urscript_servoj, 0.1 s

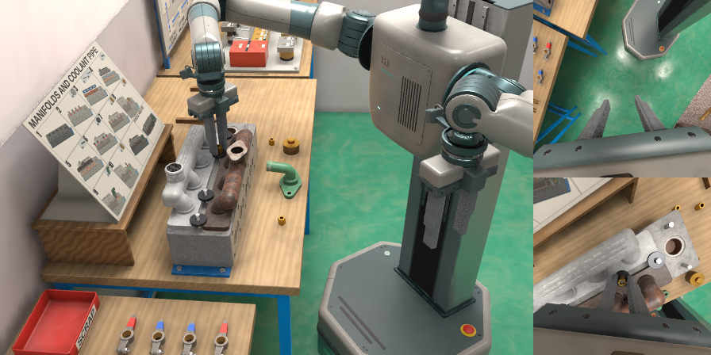R joints 103 52 -99 122 -83 87 143, 505 -256 152, 0 0 -100, -96 -28 0, 22. L joints 140 79 -109 134 -63 105 -34, 354 403 289, 0 0 -100, -100 2 0, 58. Torso joints 616. Base. Camera 955 901 970, -36 -71 -60, -88 48 -4
servoj([1.7893, 0.9116, -1.7319, 2.1347, -1.4561, 1.5127, 2.4987]) # right
rq_move(211) # right
servoj([2.4387, 1.3860, -1.9091, 2.3369, -1.0990, 1.8288, -0.6004]) # left
rq_move(140) # left
set_torso([0.616])
set_base([0.000, 0.000, 0.0000])

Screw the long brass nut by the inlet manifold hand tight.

servoj([1.7905, 0.9104, -1.7315, 2.1336, -1.4538, 1.5143, 2.5067]) # right
rq_move(192) # right
set_base([0.000, 0.000, -0.0001])
